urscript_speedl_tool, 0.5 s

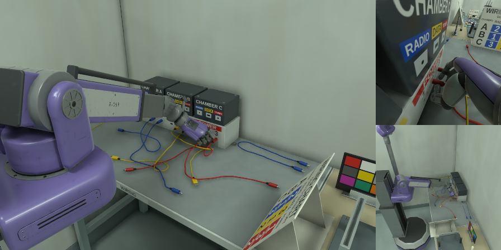R 63 634 1097, 31 85 42, 80 0 -60, 1, tips 17 33 104, 19 63 105, 7 35 82, -9 30 75, -18 31 66. Base. Camera 1423, -1 46 89, 100 2 0

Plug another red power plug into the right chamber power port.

speedl(in_tool([-0.002, 0.016, -0.078, -0.08, -0.03, 0.15]), a=5)
rq_move(246)
set_thumb([0.000, 0.003, -0.001])
set_index([-0.001, -0.006, -0.002])
set_middle([0.000, 0.002, 0.002])
set_ring([0.000, 0.001, 0.000])
set_little([0.000, 0.000, 0.000])
set_base([0.000, 0.000, 0.000])
